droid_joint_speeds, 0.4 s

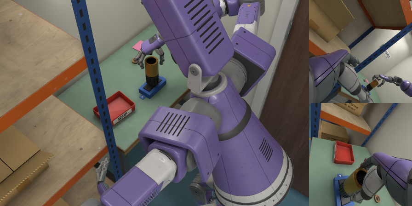R joints 133 83 -121 122 86 -41 -2, 431 -268 155, 0 0 -100, 76 65 0, 66, tips 15 6 125, 24 87 126, 6 87 125, -10 40 66. L joints 8 113 -66 128 50 76 77, 230 243 230, 4 -100 -3, -100 -4 -8, 96, tips 15 12 123, 21 -106 124, 4 -106 125, -13 -107 122. Torso joints 443. Base. Camera -139 626 1170, 34 -54 -77, -86 -50 -3

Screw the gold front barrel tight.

[-0.28, -0.38, 0.28, -0.70, 1.41, -0.67, -2.44, 0.31, 0.000, 0.000, 0.000, 0.000, 0.000, 0.000, 0.000, 0.000, 0.000, 0.000, 0.000, 0.000, 0.00, 0.00, 0.00, 0.00, 0.00, 0.00, 0.00, 0.00, 0.000, 0.000, 0.000, 0.000, 0.000, 0.000, 0.000, 0.000, 0.000, 0.000, 0.000, 0.000, 0.000, 0.000, 0.000, 0.000]
